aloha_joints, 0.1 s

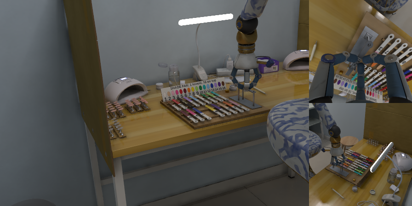R joints -11 27 -2 119 -4 30 -82, 472 59 68, 8 -3 -100, -10 99 -4, 12, tips 0 -16 133, 10 8 132, -11 8 132. Torso joints 474. Base. Camera -647 690 477, 92 -22 -33, -26 -96 -8
[-0.194, 0.478, -0.027, 2.072, -0.071, 0.520, -1.439, 0.09, 0.000, -0.016, 0.133, 0.010, 0.008, 0.132, -0.011, 0.008, 0.132, 0.474, 0.000, 0.000, 0.000]

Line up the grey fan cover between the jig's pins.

[-0.194, 0.489, -0.027, 2.073, -0.072, 0.510, -1.438, 0.06, 0.000, -0.013, 0.131, 0.010, 0.006, 0.131, -0.011, 0.006, 0.131, 0.474, 0.000, 0.000, 0.000]
